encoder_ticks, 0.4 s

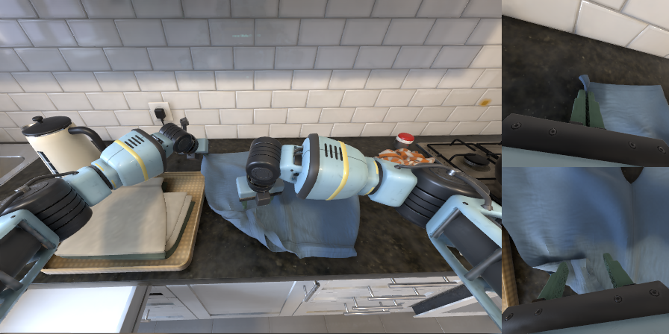R joints 93 18 -83 100 66 -89 68, 476 -16 972, 23 6 -97, 22 -98 -1, 61. L joints 87 25 -74 59 57 -49 34, 739 188 954, 64 -18 -75, -11 -98 14, 3. Torso joints 483. Base. Head 0 42. Camera 141 0 1412, 74 0 -67, 0 -100 0
3103,2251,1101,3183,2797,1032,2817,61,3037,2329,1206,2719,2698,1495,2438,3,483,0,0,2048,2048,2525

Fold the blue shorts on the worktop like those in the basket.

3090,2244,1094,3210,2783,1026,2850,63,3037,2329,1206,2718,2697,1495,2438,0,483,0,0,2048,2048,2525
